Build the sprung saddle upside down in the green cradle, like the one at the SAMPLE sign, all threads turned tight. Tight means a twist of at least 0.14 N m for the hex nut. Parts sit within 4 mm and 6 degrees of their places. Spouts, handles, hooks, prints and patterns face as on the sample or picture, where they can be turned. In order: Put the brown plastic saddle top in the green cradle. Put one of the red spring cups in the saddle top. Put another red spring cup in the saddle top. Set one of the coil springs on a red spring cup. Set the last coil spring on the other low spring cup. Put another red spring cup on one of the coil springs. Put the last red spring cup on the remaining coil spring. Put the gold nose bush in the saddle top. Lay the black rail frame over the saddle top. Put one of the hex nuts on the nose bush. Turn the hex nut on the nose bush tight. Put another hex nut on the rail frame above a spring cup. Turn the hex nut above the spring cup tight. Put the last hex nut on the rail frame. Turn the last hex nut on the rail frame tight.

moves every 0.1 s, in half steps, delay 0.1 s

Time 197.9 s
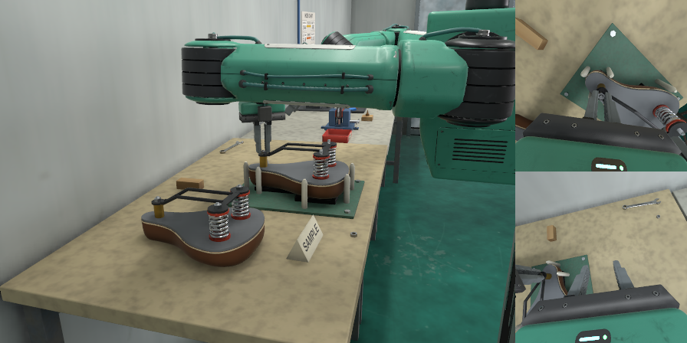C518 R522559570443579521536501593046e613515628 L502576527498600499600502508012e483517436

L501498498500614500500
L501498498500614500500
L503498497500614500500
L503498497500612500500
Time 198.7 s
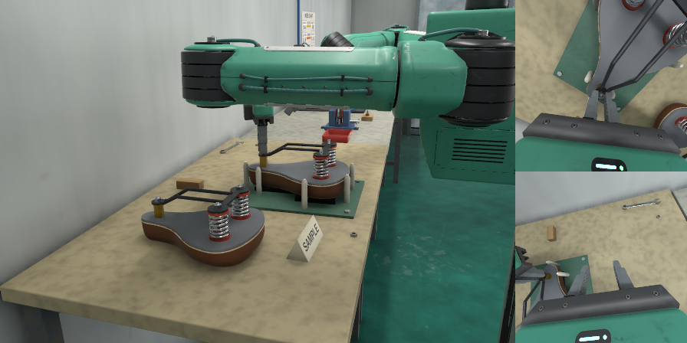C518 R522559570443579521536501593046e613515628 L502576528498600499488499401012e483518436

L503500497500612500500
L501500496500614500500
L501500496500616500500e500500500
L501498496500616500500
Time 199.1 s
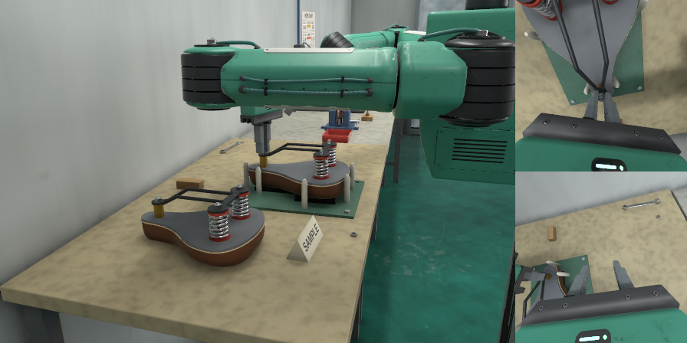C518 R522559570443579521536501593046e613515628 L502576528498600500418498442012e483518436

L501498496500606500500
L501498496500566500500
L501498496500526500500
hold
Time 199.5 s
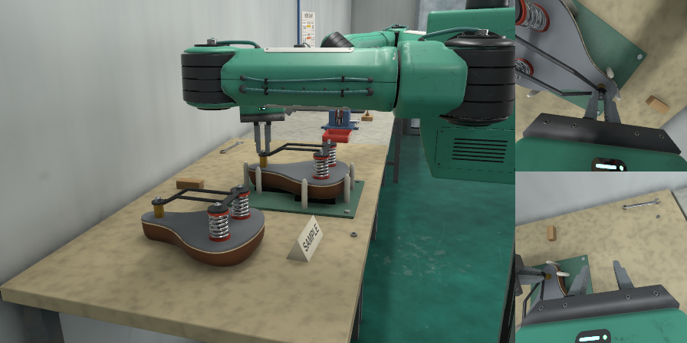C518 R522559570443579521536501593046e613515628 L502576528498600500400498499012e483519436

hold
L501498496500500500510
L501498496500500500508
hold
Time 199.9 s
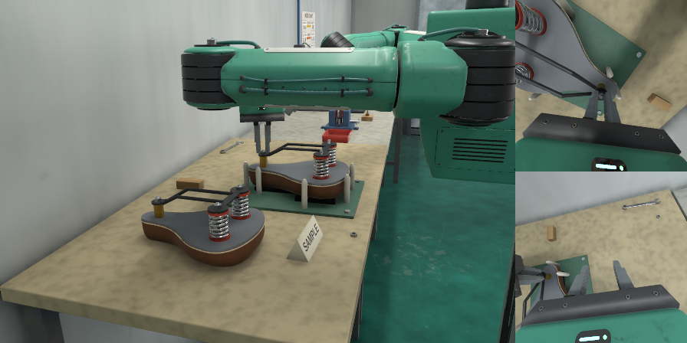C518 R522559570443579521536501593046e613515628 L502576528498600500400498500021e483519436

hold
L501498498500498500500
L501494498500488500500
L503492499500472500500
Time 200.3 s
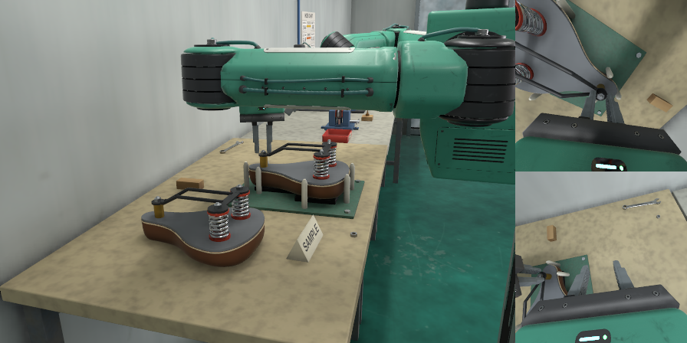C518 R522559570443579521536501593046e613515628 L502576527498600499400498499020e483518436

L503494499500438500500
L501496496500408500500
L501498496500392500500
L501498498502388501500
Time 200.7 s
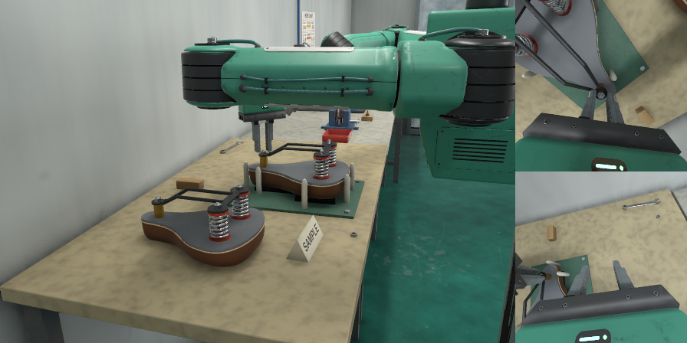C518 R522559570443579521536501593046e613515628 L502575527498600499413498450020e483518436

L501498498502386501500
L501498496500386500500e500496500
L501498496501386498500
L501498498501386498500
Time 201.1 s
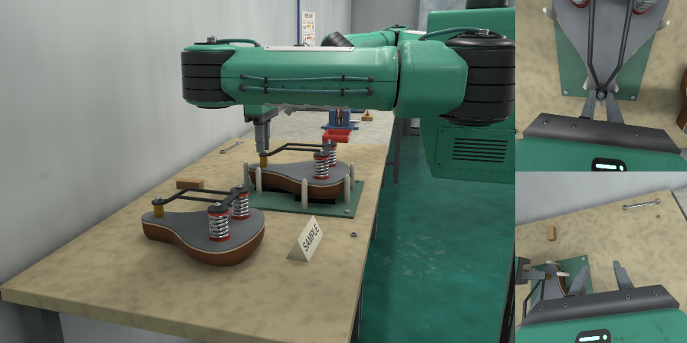C518 R522559570443579521536501593046e613515628 L502575527498600499469499405020e483517436

L501500498500386500500
L503498499500388500500e501492503
L503498499500386500500
L501498498500384500500
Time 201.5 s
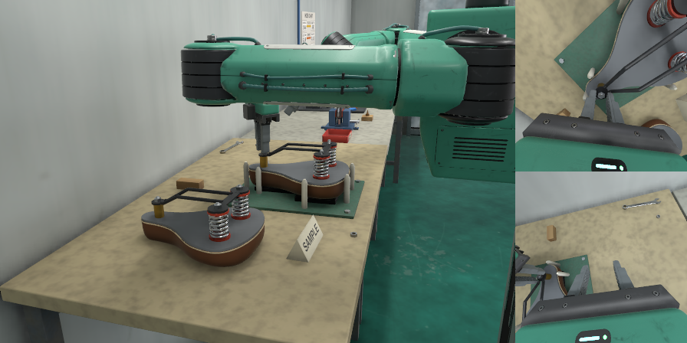C518 R522559570443579521536501593046e613515628 L502576528499600499558500418020e483516436

L501498496500386500500
L501498496500386500500
L501498498500388500500
L501498498500386500500
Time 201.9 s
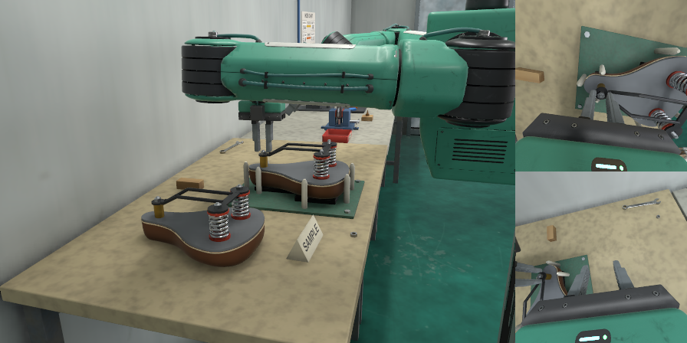C518 R522559570443579521536501593046e613515628 L502575527499600499599501488020e483515436

L501498496500386500500
L501498496500384500500
L501498498500386500500
L503498499500386500500
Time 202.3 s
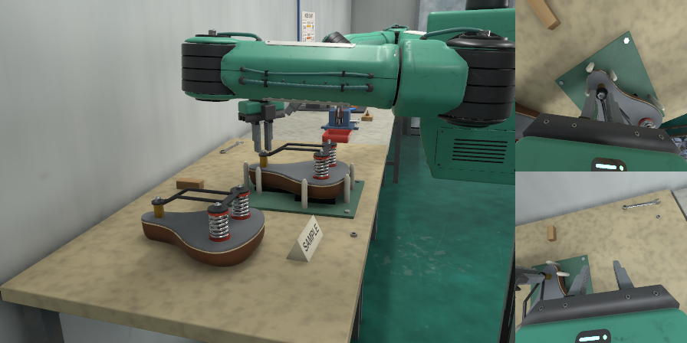C518 R522559570443579521536501593046e613515628 L502575527499600499576501566020e483515436

L503498499500386500500
L503498497500386500500e501490503
L501498496500386500500
L501498498500392500500
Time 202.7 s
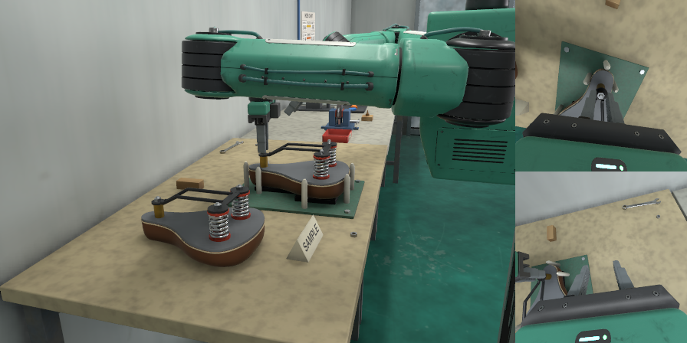C518 R522559570443579521536501593046e613515628 L502575527499600500502500600020e483513436

L501500498500416500500
L501502498500446500500
L501502496500474500500
hold
